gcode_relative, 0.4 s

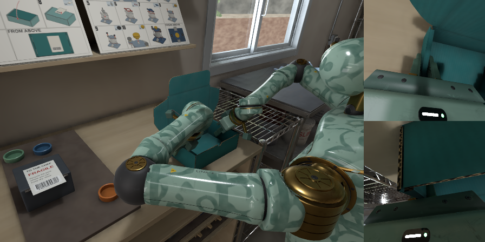R 549 -72 28, 58 -1 -81, 1 100 0, 9. L 553 155 35, 46 -7 -89, -4 -100 6, 17. Base. Camera 56 618 521, 64 -61 -47, -67 -74 5

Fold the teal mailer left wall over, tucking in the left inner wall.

T1 G91 G1 X0.0 Y0.0 Z0.0 A0.0 B0.0 C0.0 S4.5
T2 G91 G1 X0.2 Y2.9 Z1.0 A4.4 B-0.1 C2.3 S6.3
